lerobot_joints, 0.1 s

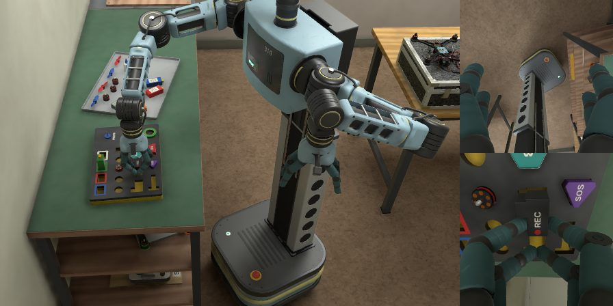R joints 83 20 -105 76 -91 65 78, 525 -53 916, 4 11 -99, -93 36 0, 17, tips 19 -15 131, 19 18 131, -19 7 128, -19 -6 128. L joints 98 118 -67 135 -71 113 -17, 235 422 1173, 0 0 -100, 80 -60 0, 112, tips 19 66 131, 19 -66 131, -19 -66 131, -19 66 131. Torso joints 781. Base. Camera 821 1028 2046, -36 -62 -70, -88 48 3
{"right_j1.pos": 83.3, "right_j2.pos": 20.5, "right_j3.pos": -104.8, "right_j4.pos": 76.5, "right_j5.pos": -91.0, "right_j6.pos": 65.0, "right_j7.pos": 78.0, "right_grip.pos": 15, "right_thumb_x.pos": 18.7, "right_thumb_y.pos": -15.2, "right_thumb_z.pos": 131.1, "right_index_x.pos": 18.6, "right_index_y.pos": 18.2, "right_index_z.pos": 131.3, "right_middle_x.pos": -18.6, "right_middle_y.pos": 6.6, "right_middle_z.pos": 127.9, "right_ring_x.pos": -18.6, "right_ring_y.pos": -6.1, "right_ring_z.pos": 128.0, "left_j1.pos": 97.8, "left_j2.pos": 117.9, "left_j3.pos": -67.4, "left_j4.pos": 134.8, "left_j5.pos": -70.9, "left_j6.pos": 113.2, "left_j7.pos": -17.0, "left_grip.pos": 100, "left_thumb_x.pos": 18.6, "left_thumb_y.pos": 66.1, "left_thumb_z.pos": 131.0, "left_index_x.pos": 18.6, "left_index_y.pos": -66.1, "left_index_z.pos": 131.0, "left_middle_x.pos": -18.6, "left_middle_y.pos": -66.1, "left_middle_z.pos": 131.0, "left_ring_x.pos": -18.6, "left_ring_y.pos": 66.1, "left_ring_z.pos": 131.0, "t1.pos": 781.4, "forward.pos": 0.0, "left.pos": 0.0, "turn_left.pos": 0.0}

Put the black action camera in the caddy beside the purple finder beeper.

{"right_j1.pos": 82.7, "right_j2.pos": 19.4, "right_j3.pos": -105.2, "right_j4.pos": 75.1, "right_j5.pos": -91.2, "right_j6.pos": 65.2, "right_j7.pos": 78.0, "right_grip.pos": 2, "right_thumb_x.pos": 18.7, "right_thumb_y.pos": -5.0, "right_thumb_z.pos": 127.4, "right_index_x.pos": 18.6, "right_index_y.pos": 3.6, "right_index_z.pos": 125.7, "right_middle_x.pos": -18.6, "right_middle_y.pos": 2.1, "right_middle_z.pos": 125.8, "right_ring_x.pos": -18.6, "right_ring_y.pos": -1.7, "right_ring_z.pos": 125.9, "left_j1.pos": 97.8, "left_j2.pos": 117.9, "left_j3.pos": -67.4, "left_j4.pos": 134.9, "left_j5.pos": -70.9, "left_j6.pos": 113.2, "left_j7.pos": -16.9, "left_grip.pos": 100, "left_thumb_x.pos": 18.6, "left_thumb_y.pos": 66.1, "left_thumb_z.pos": 131.0, "left_index_x.pos": 18.6, "left_index_y.pos": -66.1, "left_index_z.pos": 131.0, "left_middle_x.pos": -18.6, "left_middle_y.pos": -66.1, "left_middle_z.pos": 131.0, "left_ring_x.pos": -18.6, "left_ring_y.pos": 66.2, "left_ring_z.pos": 131.0, "t1.pos": 781.5, "forward.pos": 0.0, "left.pos": 0.0, "turn_left.pos": 0.0}
